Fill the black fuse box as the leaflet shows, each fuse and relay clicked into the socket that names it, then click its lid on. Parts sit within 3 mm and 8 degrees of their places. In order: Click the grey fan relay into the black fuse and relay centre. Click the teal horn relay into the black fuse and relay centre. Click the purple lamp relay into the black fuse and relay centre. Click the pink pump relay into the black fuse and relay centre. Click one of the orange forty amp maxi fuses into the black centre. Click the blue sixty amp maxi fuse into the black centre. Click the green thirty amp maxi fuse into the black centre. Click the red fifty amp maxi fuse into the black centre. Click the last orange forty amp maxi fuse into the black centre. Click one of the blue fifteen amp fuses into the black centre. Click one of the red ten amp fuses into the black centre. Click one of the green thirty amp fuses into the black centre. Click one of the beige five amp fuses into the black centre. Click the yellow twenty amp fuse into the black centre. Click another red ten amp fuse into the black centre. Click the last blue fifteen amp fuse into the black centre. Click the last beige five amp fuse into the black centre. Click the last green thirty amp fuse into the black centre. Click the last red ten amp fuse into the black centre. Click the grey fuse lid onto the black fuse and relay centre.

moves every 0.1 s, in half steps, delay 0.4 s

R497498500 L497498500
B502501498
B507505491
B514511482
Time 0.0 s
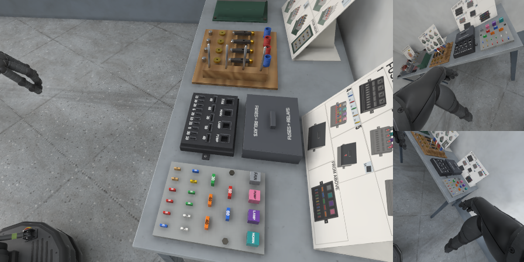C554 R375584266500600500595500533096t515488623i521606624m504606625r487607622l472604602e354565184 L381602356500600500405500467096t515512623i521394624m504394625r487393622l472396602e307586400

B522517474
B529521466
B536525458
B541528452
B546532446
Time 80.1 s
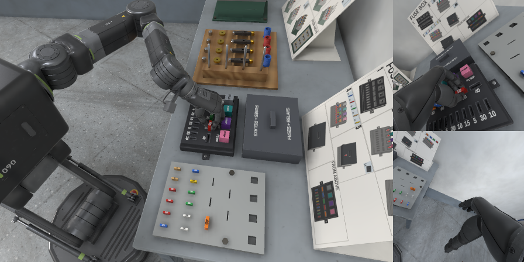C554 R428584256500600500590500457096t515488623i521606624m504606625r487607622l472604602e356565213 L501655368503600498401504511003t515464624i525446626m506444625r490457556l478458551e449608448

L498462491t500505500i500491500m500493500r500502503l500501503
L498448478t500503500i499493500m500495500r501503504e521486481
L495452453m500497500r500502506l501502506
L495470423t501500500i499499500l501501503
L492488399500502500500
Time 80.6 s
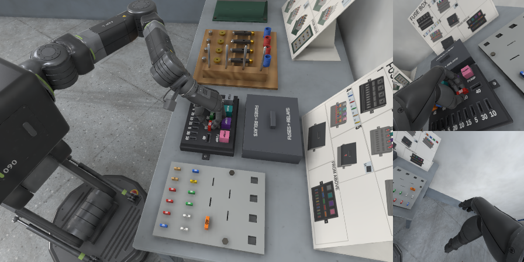C554 R429584256500600500590500457096t515488623i521606624m504606625r487607622l472604602e356565213 L501652368502600498401503511010t514467624i525442626m506441625r490457556l478458551e449608447

L491496392502504499500r500500502l500500502
L492498394r500500502
L492500394500502500500e556502400
L492500397500502500500r500500502l500500502e547498401
L492498397r500500502e539500398
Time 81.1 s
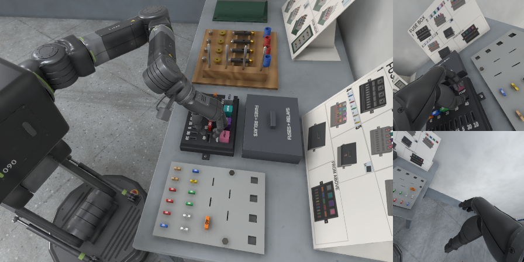C554 R429584256500600500590500457096t515488623i521606624m504606625r487607622l472604602e356565213 L500645351502600498401503512018t515470624i524436626m506437625r490460562l479460556e460607435

L489502396500502500500e532502398
L491500395499502498500
L492504397499504498500
L492506397
L492518409500502500500l501501500
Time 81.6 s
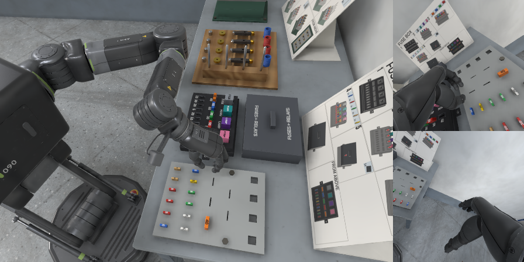C554 R429584256500600500590500457096t515488623i521606624m504606625r487607622l472604602e356565213 L498645323502600499401502514018t515470624i524436626m506437625r490460566l478460559e474608409

L495530433
L496536463499502498500e497512464
L497532487
L499520498499502498500
hold
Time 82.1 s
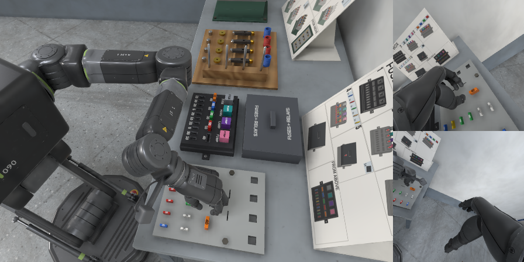C554 R429584256500600500590500457096t515488623i521606624m504606625r487607622l472604602e356565213 L496648298502600499401502516018t515470624i524436626m506437625r490460566l478461559e478610383

hold
hold
hold
hold
L499498506
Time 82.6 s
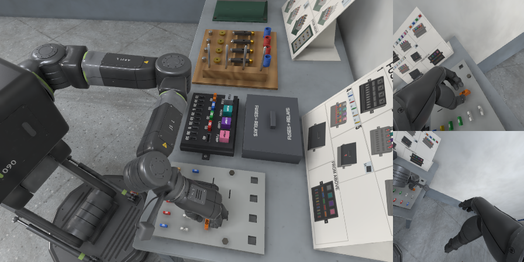C554 R429584256500600500590500457096t515488623i521606624m504606625r487607622l472604602e356565213 L496654294503600499402503517018t515470624i524436626m506437625r490460566l479461559e477612378

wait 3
L498508501
L500518503
L500524503
L500522503t500497500i500504500m500502501
L498516501t500495500i500506500m500504501
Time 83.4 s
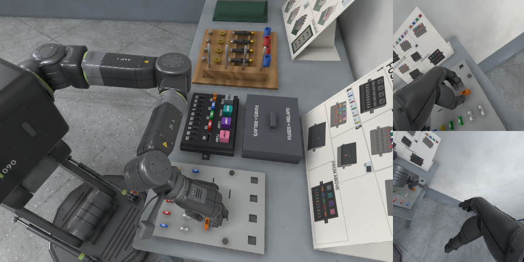C554 R429584256500600500590500457096t515488623i521606624m504606625r487607622l472604602e356565213 L496654295503600499402503517018t515470624i524436626m506437625r490460566l479461559e477612379

L498510501i500506500m500505500
Lt500495500i500507500m500506500
Lt500496500i500507500m500506500
Lt500499500i500504500m500505500
Lt500495498i499504498m500502498
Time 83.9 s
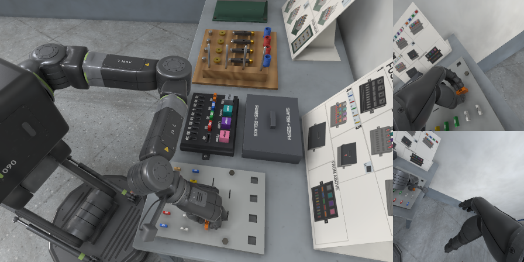C554 R429584256500600500590500457096t515488623i521606624m504606625r487607622l472604602e356565213 L496659295503600499402503517013t515467624i524439626m506439626r490460566l479461559e477615379

L498500501t501487496i498506497m500504497r500500498l500499498
L498494501t502480493i497509496m500506496r500500497l501500497
L498482501t502481493m500507496
L498462504t502481493i498511496m499509496r500500497l501500497
L499442508r500500497
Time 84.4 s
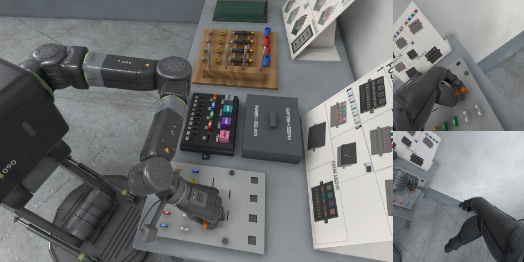C554 R429584256500600500590500457096t515488623i521606624m504606625r487607622l472604602e356565213 L496660295503600499402503517006t515466625i524445626m506444626r490460566l479461559e477615379

L501430527l500500498e505462522
L502430557r500500497l500500498e504460550
L503444587
L503470607r500499497l500499498
L503488613
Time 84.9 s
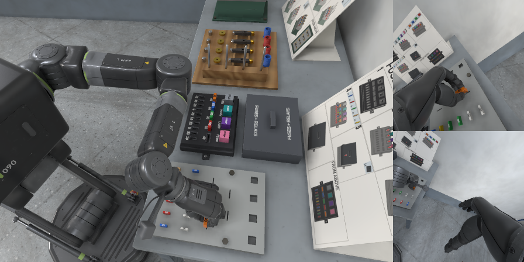C554 R429584256500600500590500457096t515488623i521606624m504606625r487607622l472604602e356565213 L496654295503600499402503517004t515463624i524445626m506444625r490460562l479461555e477613380

L502498616
L502498616r500499498l500499499e466496611
L504498614e457494613
L502498616e447494611
L502502616r500498499l500499499
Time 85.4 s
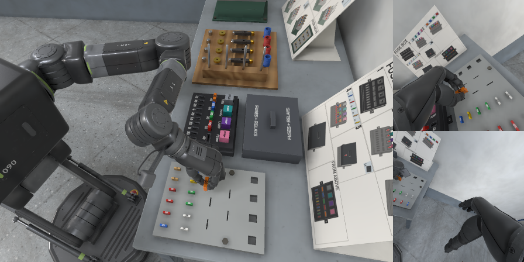C554 R429584256500600500590500457096t515488623i521606624m504606625r487607622l472604602e356565213 L497643317503600498402504517004t515463624i525445626m506444625r490459558l479460552e476608400

L501508601
L502518583
L501524556
L500526526
L499520506
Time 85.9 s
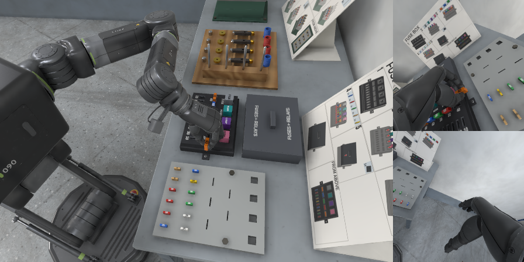C554 R429584256500600500590500457096t515488623i521606624m504606625r487607622l472604602e356565213 L498643346503600498402504517004t515463624i525445626m506444625r490458556l478459551e464607430

L499510498
hold
hold
hold
hold
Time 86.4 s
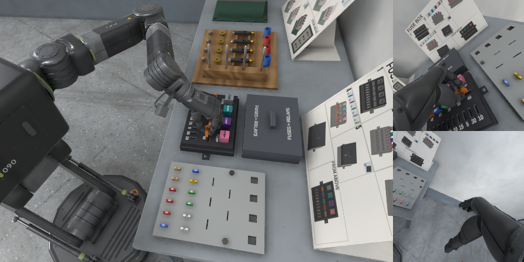C554 R429584256500600500590500457096t515488623i521606624m504606625r487607622l472604602e356565213 L499649359503600498402503518004t515463624i525445626m506444625r490457556l478458551e455608441

hold
L499496498
hold
L499498498
hold
L497498500
hold
L499502498500498500500
L500512500500494503500
L500518500500492503500
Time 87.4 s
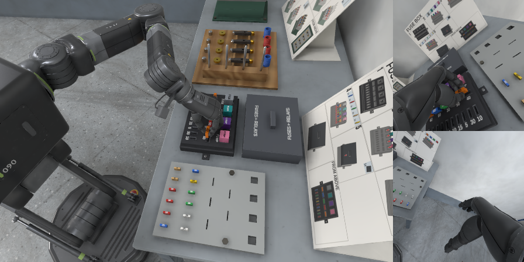C554 R429584256500600500590500457096t515488623i521606624m504606625r487607622l472604602e356565213 L499649358503600499402503517004t515463624i525445626m506444625r490457556l478458551e456608441

L501514502
L500510500
L498508501
L497508500
Lt503481493i497511496
L498506501
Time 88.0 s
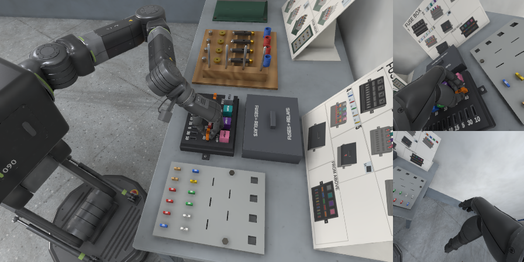C554 R429584256500600500590500457096t515488623i521606624m504606625r487607622l472604602e356565213 L499652358502600499401502513004t515463624i525445626m506444625r490457556l478458551e456609440

hold
hold
L497508502t504478491i496513494m500510495
L497512502t505473488i496515493m500512494
L497518502t505472487i496516493m500513493
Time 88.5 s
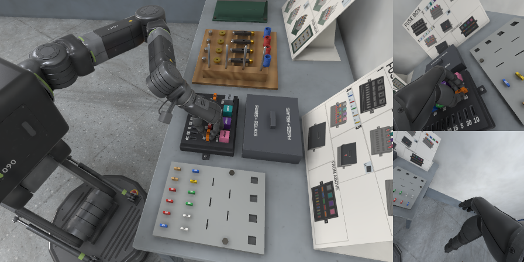C554 R429584256500600500590500457096t515488623i521606624m504606625r487607622l472604602e356565213 L499653358502600498401502513003t515463624i524445626m506444625r490457556l478458551e456610440

L498522501
L498524501
L498526501
L498520501
Lt503472488i497515494m497512494
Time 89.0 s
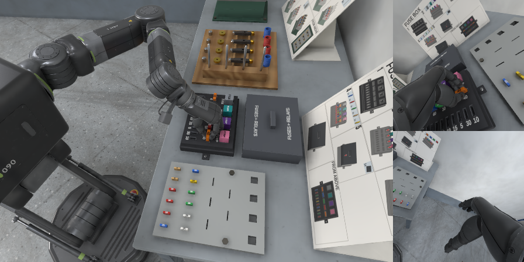C554 R428584256500600500590500457096t515488623i521606624m504606625r487607622l472604602e356565213 L499654358503600498401503513003t515463624i524445626m507444625r490457556l478458551e456610440

hold
hold
L498508501t502486495i499508497m499506497
L498498501t501500500i501500500m501500500
L498496501t501501500i500499500m501500500
L497496500t500501500i500499500m501499500
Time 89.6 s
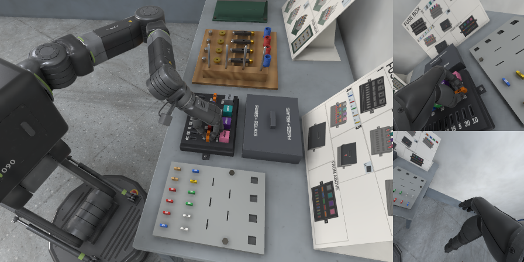C554 R428584256500600500590500457096t515488623i521606624m504606625r487607622l472604602e356565213 L499655358503600498401503513003t515463624i522445626m508445625r490457556l478458551e456610440

L497488500t500501500i499498500m500498500
L499478498t500502499i500498499m500497499
L499462498t500506500i500491500m500494500r500502504l500501503
L495454494500502500500t500502500i501496499m499497500e504482499
L486458476500514500500t500500501i501498500r500501503
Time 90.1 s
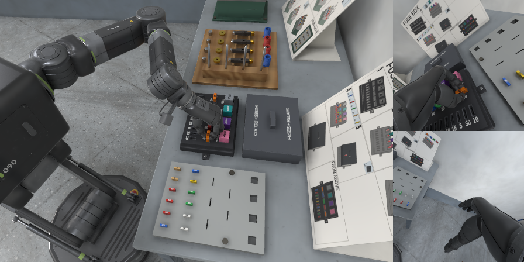C554 R429584256500600500590500457096t515488623i521606624m504606625r487607622l472604602e356565213 L499655358502600498401502513007t516465624i523443626m508443625r490457556l478458551e456610440

L477468455499528498500t500498500m498501500r500502503l501502503
L471482441499538498500r500502504l501502503
L469490438499540498500l500501502
L466496435499540498500l500500502
L466498435499540498500r500500502
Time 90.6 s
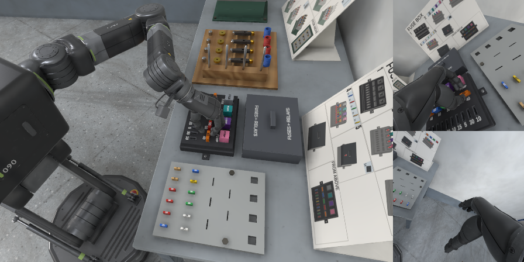C554 R429584256500600500590500457096t515488623i521606624m504606625r487607622l472604602e356565213 L498647356502600498401502517015t515469624i523438625m508438625r490459559l478459553e457607439

L467500436499540498500l501500502
L469500438499540498500r500500502e520500471
L467500439499540498500r500499501l500500502
L469500438499540498500r500499501
L469500438499540498500l500500501
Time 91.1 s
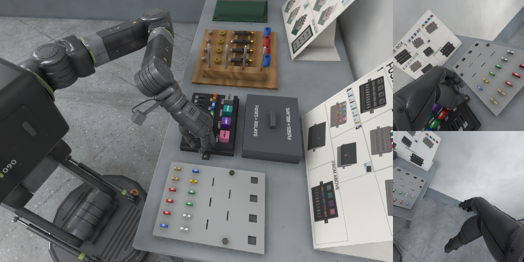C554 R429584256500600500590500457096t515488623i521606624m504606625r487607622l472604602e356565213 L491644340502600497413504550013t515467624i524439626m506439625r490461563l478461557e462608433

L469500438499538498500
L467498436499540498500
L466500438499540498500
L467500439497540500500e518500452
L469500438497538500500
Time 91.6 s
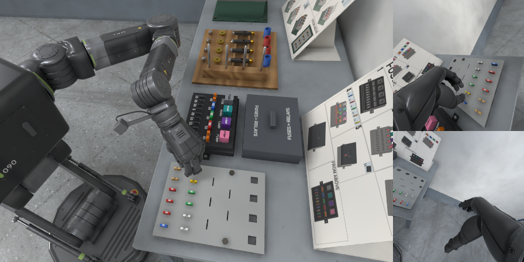C554 R429584256500600500590500457096t515488623i521606624m504606625r487607622l472604602e356565213 L483645324502600496436505577013t515467624i524439626m506439625r490460566l478461559e468609424

L470502437499540498500
L469508438499540498500
L471518444499538498500
L474526451499538498500
L484536470499540498500
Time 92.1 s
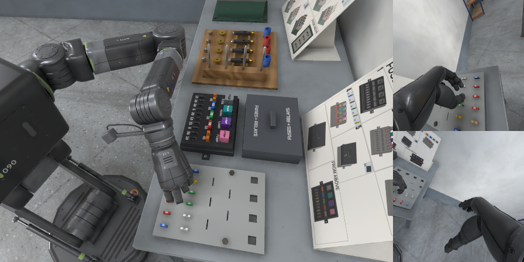C554 R429584256500600500590500457096t515488623i521606624m504606625r487607622l472604602e356565213 L475645308501600494467506594013t515467624i524439626m506439625r491460566l479461559e473610411

L493538488497538500500
L499532498497528500500
L498520501499518498500
L500510503499508498500
L500502503
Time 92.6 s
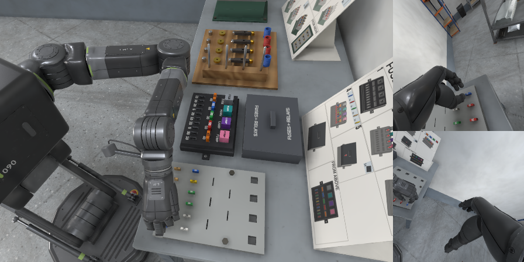C554 R429584256500600500590500457096t515488623i521606624m504606625r487607622l472604602e356565213 L468651294500600494503506600013t515467624i524439626m506439625r491460566l479461559e476614398

hold
hold
hold
L498498501
hold
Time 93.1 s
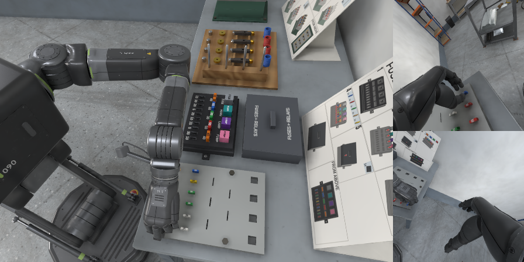C554 R429584256500600500590500457096t515488623i521606624m504606625r487607622l472604602e356565213 L468656294500600493517507598013t515467624i524439626m506439625r491460566l479461559e475618398

L497498502
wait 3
L501506502
L503512500
L503516500
L500516500t500498500i500503499m500502500
L498512501t500496500i500506499m500504500
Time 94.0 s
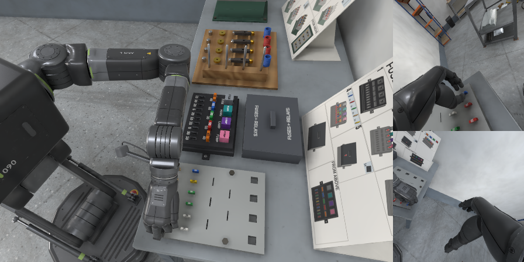C554 R429584256500600500590500457096t515488623i521606624m504606625r487607622l472604602e356565213 L468656294500600493517507598013t515467624i524439626m506439625r491460566l479461559e475618398

L498508501i500505500m500504500
Lt499496500i500504500m500504500e502494499
Lt499497500i500504500m500504500
L498496501500500500500t500496500i500505500m500504500
Lt500501500i500503500m500502500
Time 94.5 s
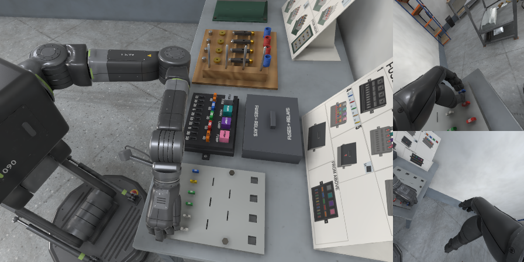C554 R429584256500600500590500457096t515488623i521606624m504606625r487607622l472604602e356565213 L469660294500600493517507598008t516465624i524443625m506442625r491460566l479461559e475620398

Lt501496498i499501499m500501499
L500492503t501491497i499502498m500503498r500500498l500500498
L500482503t501487496i499503498m499504498r500500497l501500497
L499464506i499504498
L500448513t501490497i499505498r500500497l501499497
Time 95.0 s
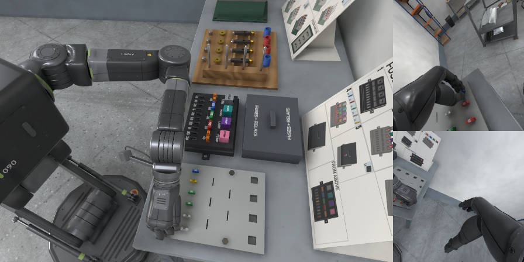C554 R429584256500600500590500457096t515488623i521606624m504606625r487607622l472604602e356565213 L468661294500600493517507598003t515464625i524447626m506445626r491460566l479461559e475619398

L507442535i499506498m500505498r500500497
L515452567l500500498
L522468595t500493498i499505499m500504498r499500497l500500498
L523486607t500494498i499504499l500500498
L525496608t500493498r500499497l500499498e462492597
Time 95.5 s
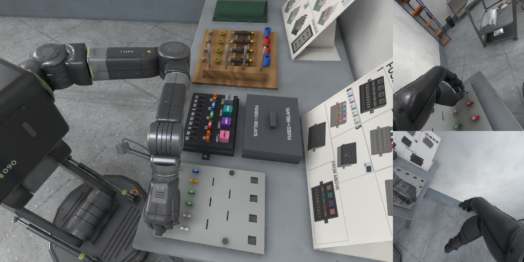C554 R429584256500600500590500457096t515488623i521606624m504606625r487607622l472604602e356565213 L469653295500600493517507598001t515461624i524446625m506445625r491460562l479460556e476617399

L523498607t501491497i499504498m500505498r500499498l500499498e457488590
L523498607i498505498
L522498605t501490497r500499499l500499499
L523500607l500499499
L523498607r500499499
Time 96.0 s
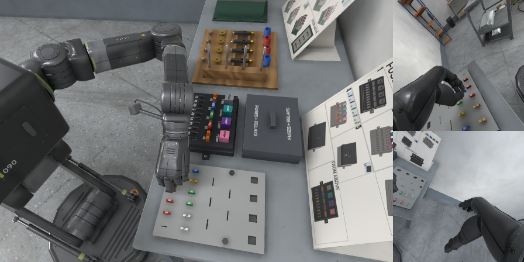C554 R429584256500600500590500457096t515488623i521606624m504606625r487607622l472604602e356565213 L475648320500600492517508598000t515461624i524446625m506446625r490459558l479460553e469613420

L525498608
L522500605t501492497r499499499
L524498604t501493498
L523498607t500494498i500504499m500504498
L523498607r500499500
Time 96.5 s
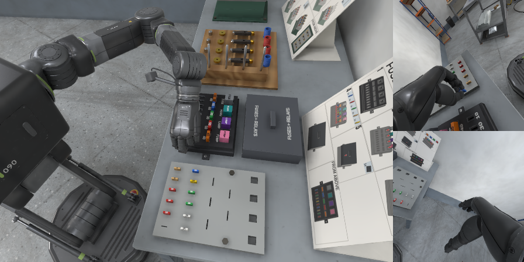C554 R429584256500600500590500457096t515488623i521606624m504606625r487607622l472604602e356565213 L482648348500600492517508598000t515460624i523446625m506445625r490458556l478458551e455611441

L522500605t501493498
L524500604
L525498605
L521500598
L517506583
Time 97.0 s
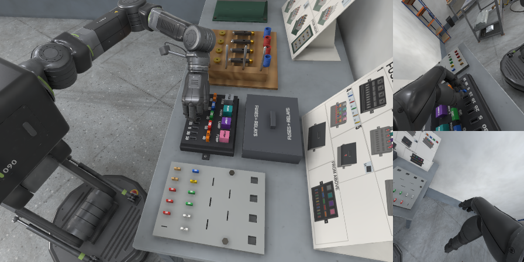C554 R429584256500600500590500457096t515488623i521606624m504606625r487607622l472604602e356565213 L488648375500600492517508598000t515461624i524447625m506446625r490457556l478458551e441606453

L512512557
L506516533
L502512516
L501504504
hold
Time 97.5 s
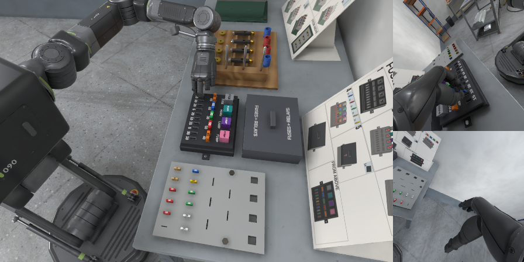C554 R429584256500600500590500457096t515488623i521606624m504606625r487607622l472604602e356565213 L494649400500600492517508598000t515461624i524447625m506446625r490457556l478458551e433603458

hold
L499498498
hold
L499498496
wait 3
L498502497500492500500t501489496i498505498m499506497l500500501
